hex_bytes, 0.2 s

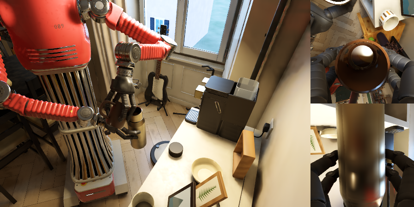R -80 644 617, 94 34 6, -6 -1 100, 72, tips 18 -45 146, 18 43 146, -18 42 146, -18 -44 146. L -134 482 523, -17 85 -50, 73 -23 -64, 51, tips 19 34 146, 18 -33 146, -18 -35 146, -18 36 146. Camera 799, 1 63 78, 100 -1 0

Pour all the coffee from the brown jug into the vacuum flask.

83480B8228048037F28C48008008008008008008008008008008008008C290A83592A9A49ADB65800800800800800800800800800800800800
